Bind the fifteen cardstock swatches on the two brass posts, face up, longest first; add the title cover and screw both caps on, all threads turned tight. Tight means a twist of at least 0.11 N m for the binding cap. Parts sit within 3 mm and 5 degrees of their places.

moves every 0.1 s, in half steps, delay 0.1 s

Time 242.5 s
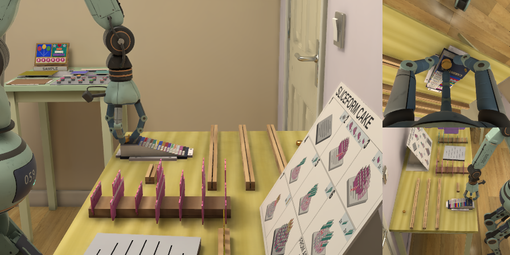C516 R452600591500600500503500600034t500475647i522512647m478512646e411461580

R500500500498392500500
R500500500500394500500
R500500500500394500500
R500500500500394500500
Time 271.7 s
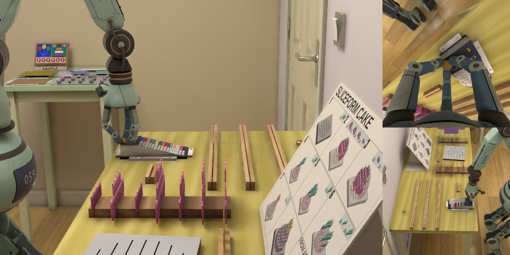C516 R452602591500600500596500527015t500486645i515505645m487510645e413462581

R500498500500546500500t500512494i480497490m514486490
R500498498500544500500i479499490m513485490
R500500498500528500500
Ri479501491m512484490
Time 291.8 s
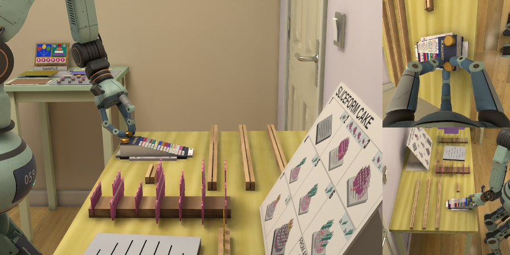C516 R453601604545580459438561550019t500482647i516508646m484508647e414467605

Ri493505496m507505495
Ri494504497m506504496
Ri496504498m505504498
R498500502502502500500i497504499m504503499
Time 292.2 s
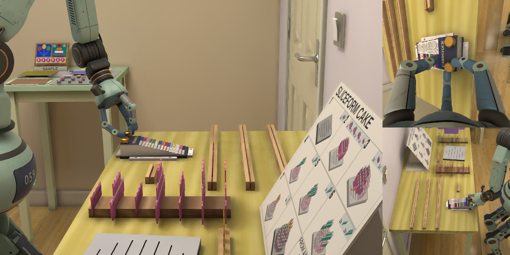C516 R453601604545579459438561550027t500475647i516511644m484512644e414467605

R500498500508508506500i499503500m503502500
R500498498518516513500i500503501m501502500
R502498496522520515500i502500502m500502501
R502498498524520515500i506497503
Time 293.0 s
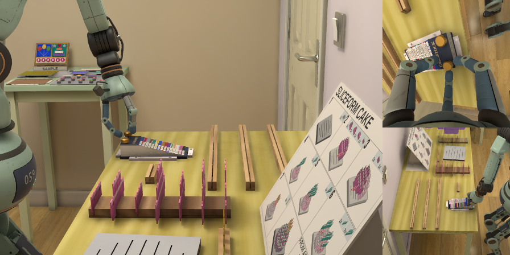C516 R453600604522594474444534575033t500475647i520513646m483516645e411463594

R502498498525522517500
R502498498525522517500m498500500
R502500498524520515500m499500500
R502500498522518515500
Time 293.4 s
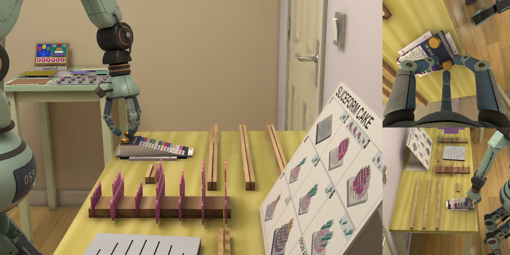C516 R452600604507599489454513588034t500475647i521513646m479513647e411462588

R500500500514512510500
R500500500506504504500
hold
hold
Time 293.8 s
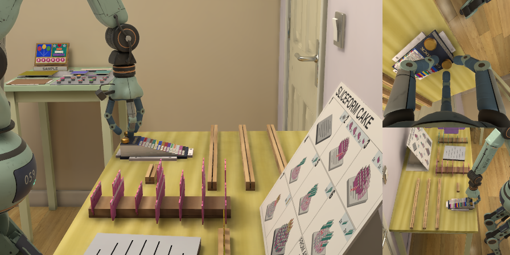C516 R453600604500600500462500592034t500475647i521513646m478513646e413462585

R500500502500462500500
R500500502500426500500
R500500500500414500500
R500500500498412500500
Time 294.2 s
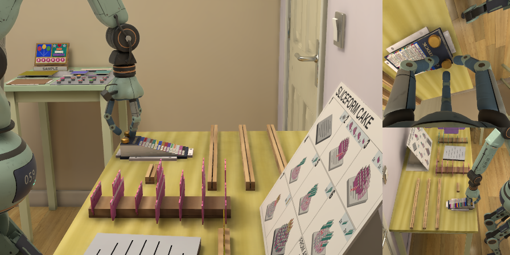C516 R453600604500600500438500579034t500475647i521513646m478513646e413462585

R500500500498410498500
R500500500500410500500
R498500500500412500500
R500502500500420500500
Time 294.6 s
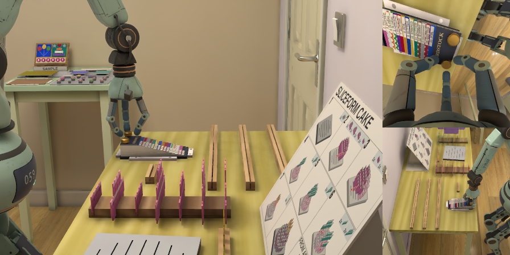C516 R453600604500600500403500523034t500475647i521513646m478513646e413462585

R500500500500450500500
hold
hold
R500500500500500500500
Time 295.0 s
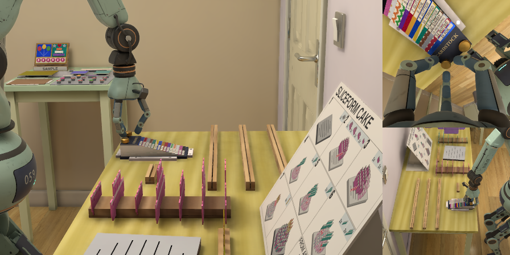C516 R452600604500600500401500484034t500475647i521513646m478513646e413462585

hold
Rt500506500i496497500m505497500
R500502500t500502499i499499499m502499499
R500504500t500505498i494496498m506496498
Rt500505500i497498500m504497500
Rt500503501i498499501m502498501
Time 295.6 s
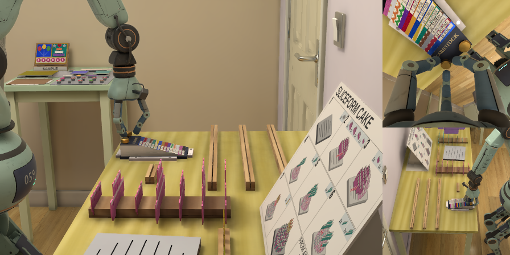C516 R452601604500600500401500484027t500478646i519511645m482511646e413462585

Rt500503501i498499501m502499501
R500500500500506500500t500503500i497498501m498501500
R500502500500544500500t500501500i496498500
R500502500500578500500t500503498i497499498m505497498
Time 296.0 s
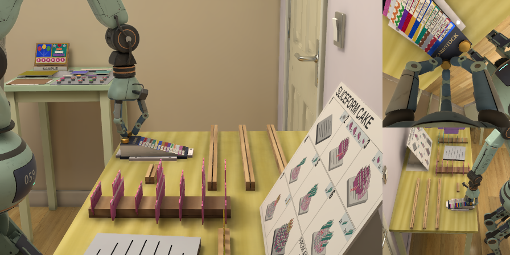C516 R453601604500600500401500486021t500482647i516509646m483510647e413462586

R498502500500574500500t500506497i494497496m509495496
R498502502500556500500t500507497i493497496m510494496
R500502500500568500500m508495497
R500500500500592500500m507495497
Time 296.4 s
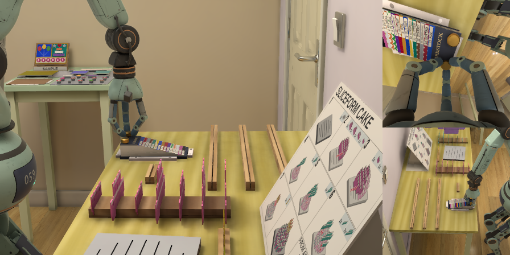C516 R452601604500600500407500536018t500483646i515507645m485509646e413462586

R500500500502604500500
R500500500502604500500t500507497i491497496m509493495
R500500500500604500500t500508496i490497495m510492494
R500500500500604500500
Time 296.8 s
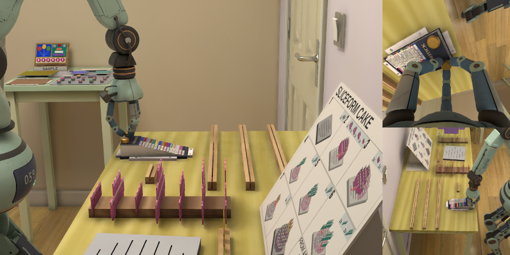C516 R452601604500600500454500589017t500484646i515507645m485509646e413462586

R500500500500604500500
R500500500500606500500
R500500500502604500500
R500498500502604500500
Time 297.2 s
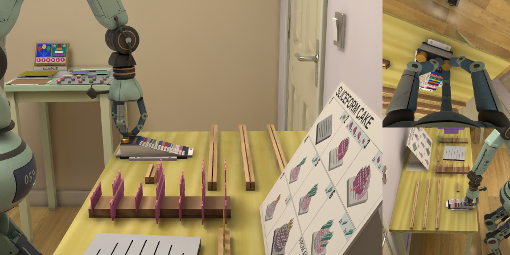C516 R452601604500600500531500595016t500485646i514507645m485509646e414462586

R500498500500606500500
R500500500500604500500
R500500500502604500500
R500500500502604500500
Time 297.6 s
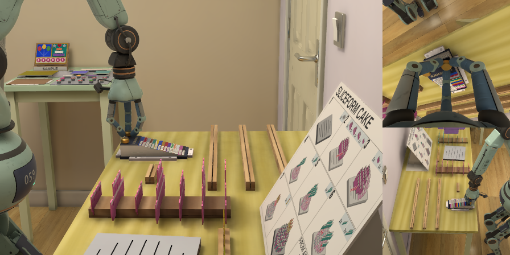C516 R452601604500600500589500545016t500485646i514507645m485509646e413462586

R500500500500606500500
R500500500500606500500
R500498500502606500500
R500498498502604500500
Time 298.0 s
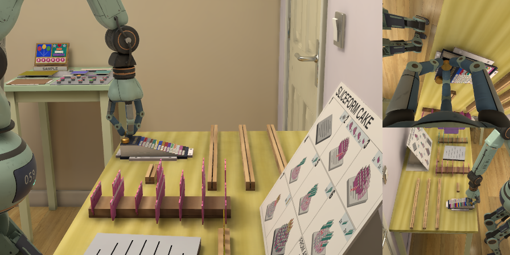C516 R453601604500600500595500468016t500485645i514507645m486509646e414462586

R500500498500604500500
R500500500500604500500
R498500500500604500500
R498500500502604500500
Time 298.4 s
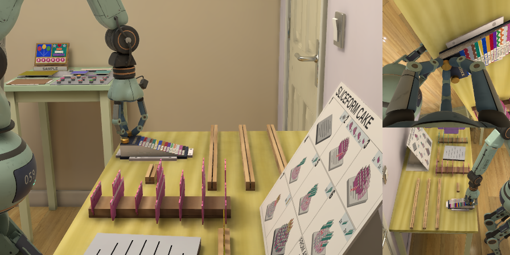C516 R453601604500600500544500410016t500485645i514507645m486509646e413462586

R498500500502604500500
R500500500500604500500
R500500500500604500500
R498500500500598500500
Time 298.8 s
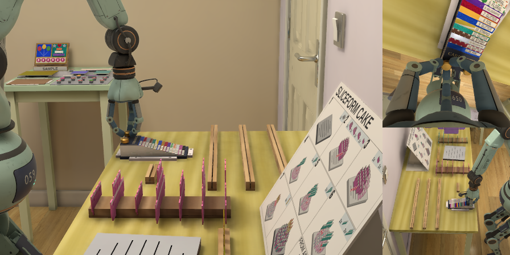C516 R453601604500600500469500405016t500485645i514507645m486509646e413462586

R498498500500562500500
Rt501507497i490498496m510492494
hold
hold
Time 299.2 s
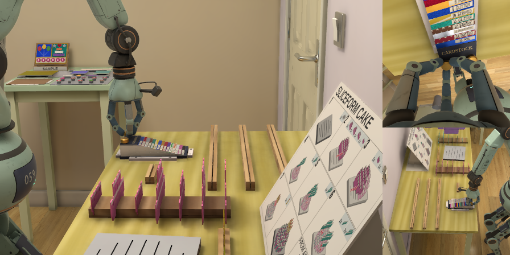C516 R453601604500600500429500430016t500484645i514507645m486509645e413462586

Rt500504498i495499498m505496497
R500496500t500500499i500499500m501500500
R500494500t500498500i502501500m498501500
R498494500500494500500t500496500i503502500m496502500
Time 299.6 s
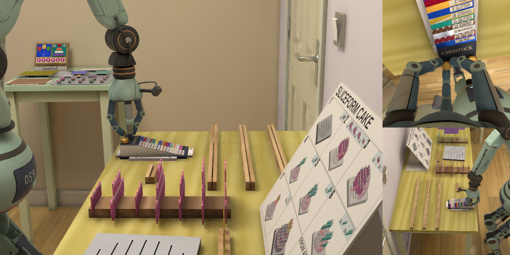C516 R453601604500600500429500430018t500483646i515508646m485509646e413462586

R498496500500456500500t500494500i505504500m495503500
R500500500500414500500t500493500m495503500
R500500500500396500500t500496501i503503501m497502501
R500500500500392500500m498501501
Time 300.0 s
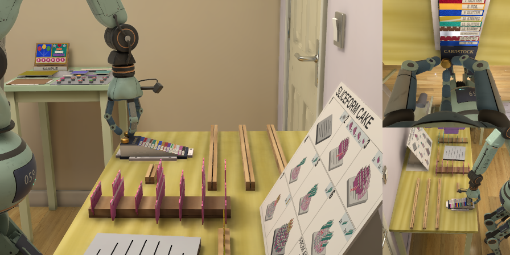C516 R452600604501600500455500411030t500477646i520511646m481512646e412462585

R500500500498392500500
R500500500498392500500
R500500500500394500500i501500500
R500500500500392500500
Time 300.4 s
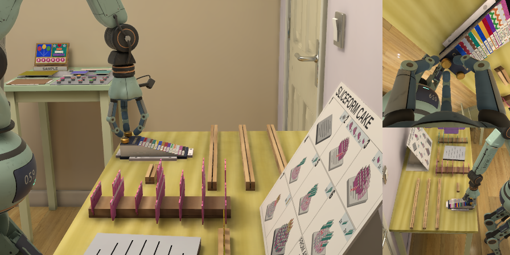C516 R452600604501600500535500406033t500475647i521512646m479513647e412462585

R500500500500392500500
R500500500498390500500
R500500500498392500500
R500500500500394500500
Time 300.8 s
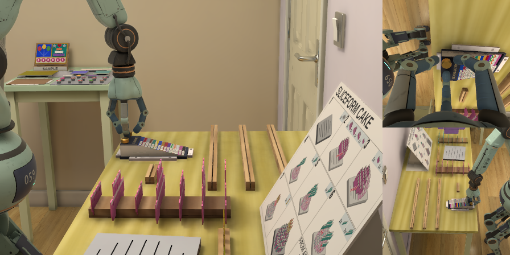C516 R452600604500600500592500461034t500475647i522512646m479513647e412462585

R500500500500392500500
R500500500498392500500
R500500500498392500500
R500500500500394500500
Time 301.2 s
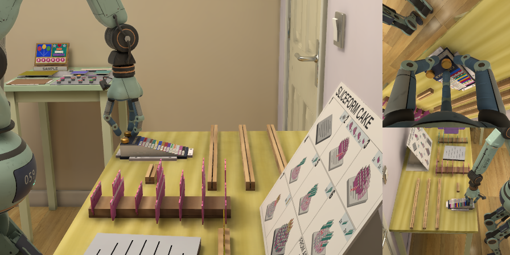C516 R452600604500600500591500541034t500475647i522512646m479513647e412462585

R500500500500392500500
R500500500498392500500
R500500500498390500500
R500500500500392500500
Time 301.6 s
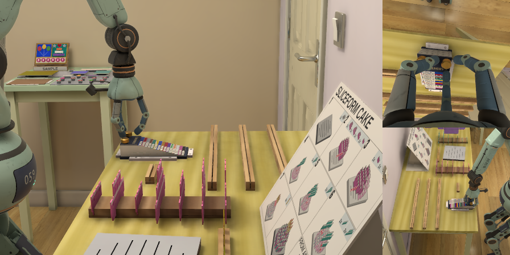C516 R452600604500600500534500594034t500475647i522512646m479513647e412462585

R502500500500392500500
R502500500500394500500
R500500500498392500500
R500500500498392500500
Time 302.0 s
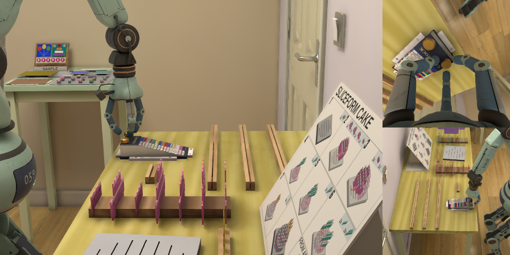C516 R452600604500600500455500589034t500475647i522512646m479513647e413462585

R500500500500392500500
R500500500500392500500
R500500500500392498500
R500500500500400500500
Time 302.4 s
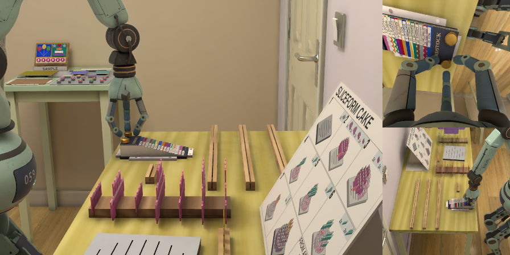C516 R452600604500600500404500529034t500475647i522512646m479513647e413462585

R500500500500438500500
R500500500500478500500
hold
R500500500500500500500
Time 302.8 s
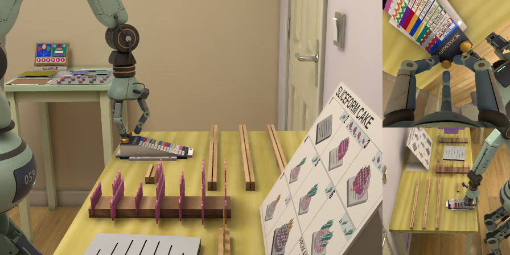C516 R452600604500600500402500481034t500475647i522512646m479513647e413462585

hold
Rt500505500i495498500m505497500
R500502500i491495500
R500504500t500505500i496498500m505497500
Rt500505500i496497500m505497500
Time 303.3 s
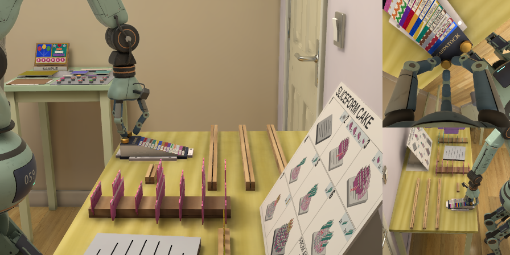C516 R452601604500600500402500480024t500480647i517510647m482511647e413462585

Rt500502499i497499499m503498499
Rt500505498i492496497m507495497
R500500500500508500500t500509496i488493494m511493494
R500500500500544500500i488493493m512493493
R500500500500578500500t500509496
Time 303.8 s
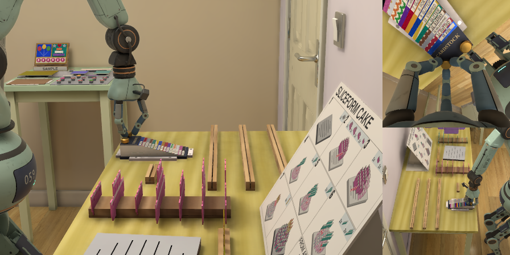C516 R452601604500600500401500483018t500483646i514508646m485508647e413462586

R500502500500574500500t500507497i491496495m509494495
R500504500500558500500t500508496i489495495m510494494
R500502500500570500500t500507497i491496496m509494495
R500500500500592500500t500505498i492497497m507495497
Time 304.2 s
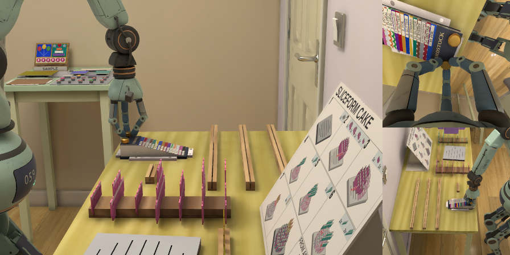C516 R452601604500600500406500533017t500483646i514507646m486509646e414462586

R500500500502600500500m507494496
R500500500502602500500t500507497i490496495m508493495
R500500500500606500500t500508496i488495494m510492494
R500502500500604500500
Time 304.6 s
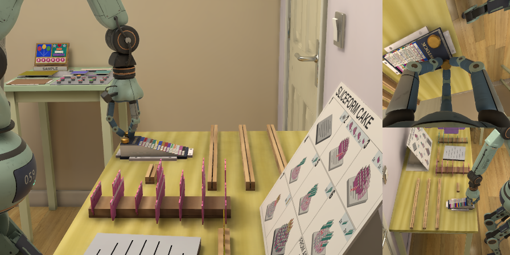C516 R452601604500600500452500588017t500483646i514507646m486509646e413462586

R500502500500604500500
R500500500502606500500
R500500500502606500500
R500500498502606500500
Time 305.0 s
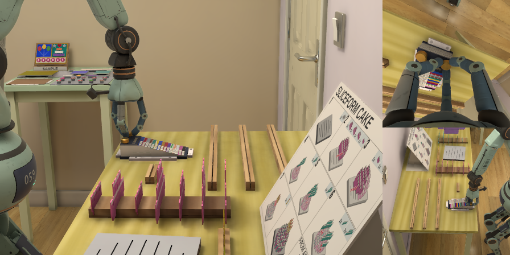C516 R452602604500600500529500596017t500484646i514507646m486509646e414462586

R500500500500606502500
R500500500500606502500
R500500500500604500500
R500500498500606498500
